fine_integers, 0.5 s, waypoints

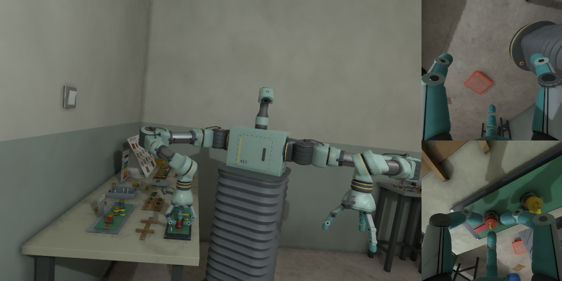R 403 -187 33, 0 0 -100, -88 48 0, 34, tips 0 -25 132, 22 12 132, -22 13 132. L 301 422 150, 0 0 -100, 7 -100 0, 142, tips 0 82 147, 71 -41 147, -71 -41 147. Base. Camera 1195 286 488, -90 -43 -11, -44 89 11
40314,-18747,3336,15951,-27015,36,3437,0,-2529,13208,2216,1228,13217,-2154,1256,13219,30147,42244,15033,31361,1138,17,14210,0,8200,14657,7108,-4106,14653,-7107,-4105,14653,0,0,0

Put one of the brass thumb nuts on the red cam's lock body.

41202,-22716,12272,13682,-28351,-148,3434,0,-2521,13208,2258,1208,13236,-2168,1260,13211,30120,42195,15066,31370,964,-43,14210,0,8202,14656,7109,-4106,14652,-7108,-4105,14653,24,-27,-1
